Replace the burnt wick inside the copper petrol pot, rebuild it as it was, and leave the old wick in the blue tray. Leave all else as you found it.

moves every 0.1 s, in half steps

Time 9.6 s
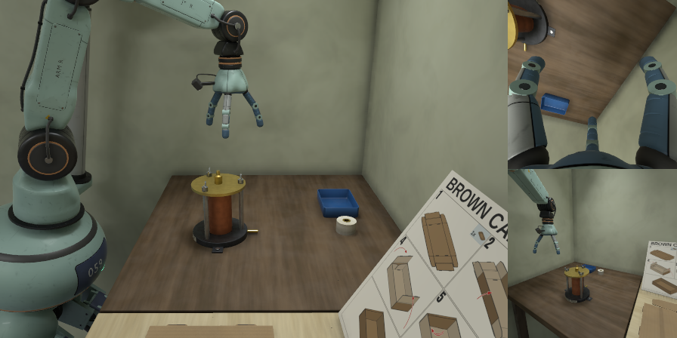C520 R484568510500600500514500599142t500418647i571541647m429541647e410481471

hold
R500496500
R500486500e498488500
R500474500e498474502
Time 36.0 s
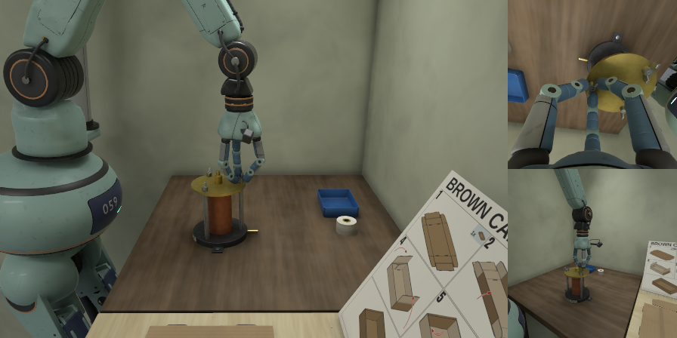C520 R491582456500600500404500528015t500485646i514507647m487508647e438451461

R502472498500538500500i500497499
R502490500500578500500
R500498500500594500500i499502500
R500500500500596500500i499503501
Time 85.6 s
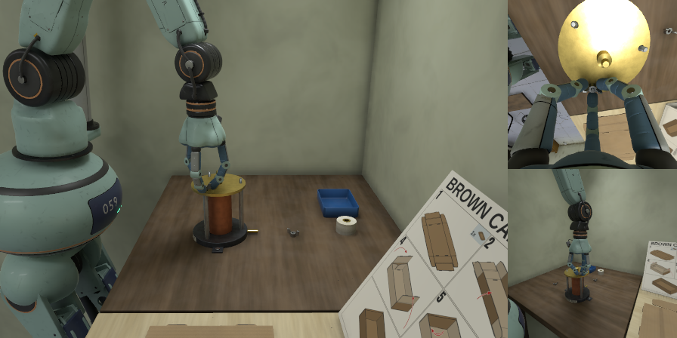C520 R472584445499600500579500439015t500484647i514508647m487508647e429446457

R500502498500380500500
R500502498502380500500t500501500
R500500500502382500500
R502500498500382500500
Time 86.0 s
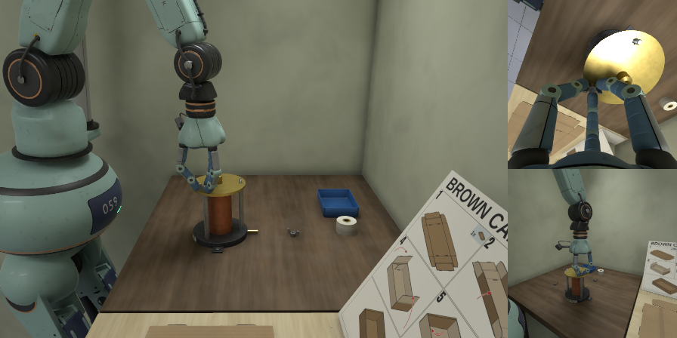C520 R472584445499600500597500525016t500484647i514508647m487508647e429446457

R502500498500382498500
R502500500500384500500
R502500500500382500500
R502502500500380500500t500502499
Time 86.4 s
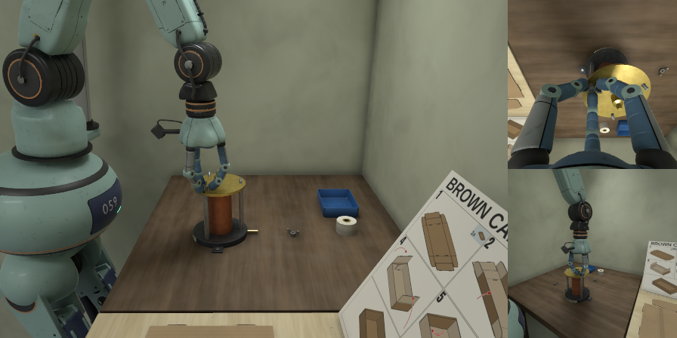C520 R472584445500600500541500591016t500484647i514508647m487508647e429446457

R502502500500380500500
R502500500500384500500
R500500500500384500500t500502499
R500498502500392500500
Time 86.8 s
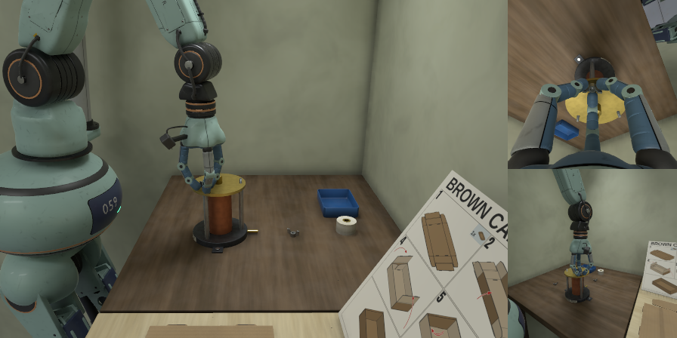C520 R472584445500600500465500594016t500484647i514508647m487508647e429446457

R500480502500430500500
R500464502500484500500
R500472502500544500500t500503499
R500490500500592500500t500501500
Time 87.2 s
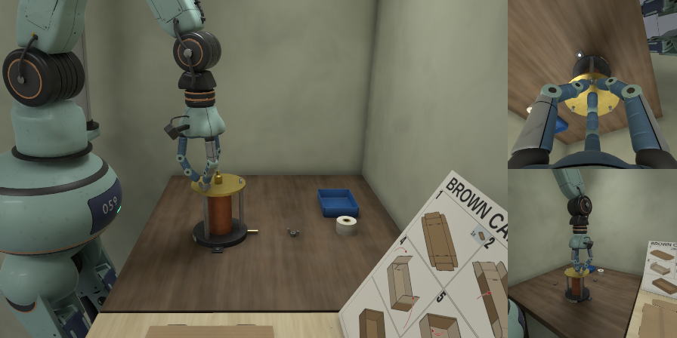C520 R472579445500600500459500591014t500486646i514508647m487508647e425444458

R502498498500614500500t500499501
R502500500500616500500
R500500500500616500500t500499500
R500500500500618500500
